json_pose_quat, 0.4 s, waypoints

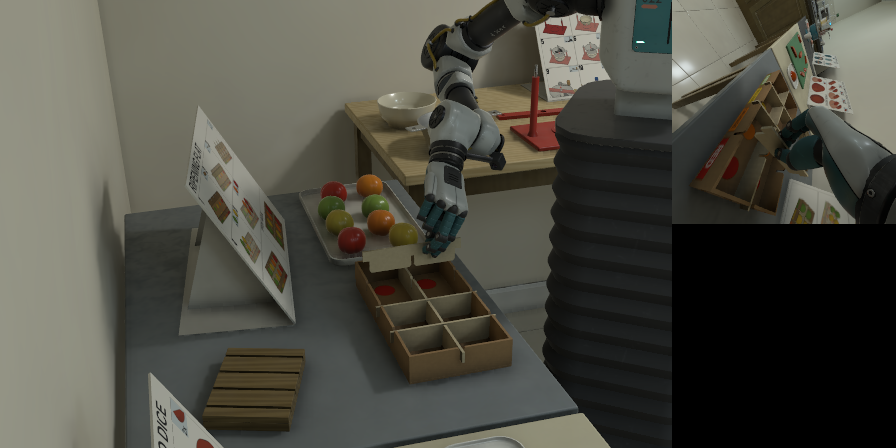R 293 -312 97, 36 -33 -87, 78 62 8, 0, tips 15 40 125, 23 54 126, 6 55 125, -10 43 56, -22 42 51. Base. Camera 1536 134 749, -81 -41 -42, -43 90 -5
{"arm": {"position": [0.293, -0.312, 0.097], "rotation": [0.241, 0.430, 0.867, -0.071], "gripper": 0.000, "thumb": [0.015, 0.040, 0.125], "index": [0.023, 0.054, 0.126], "middle": [0.006, 0.055, 0.125], "ring": [-0.010, 0.043, 0.056], "little": [-0.022, 0.042, 0.051]}, "base": [0.000, 0.000, 0.000]}

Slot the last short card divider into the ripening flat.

{"arm": {"position": [0.295, -0.312, 0.077], "rotation": [0.243, 0.425, 0.869, -0.075], "gripper": 0.001, "thumb": [0.017, 0.052, 0.120], "index": [0.022, 0.048, 0.124], "middle": [0.006, 0.049, 0.123], "ring": [-0.010, 0.042, 0.056], "little": [-0.021, 0.041, 0.051]}}
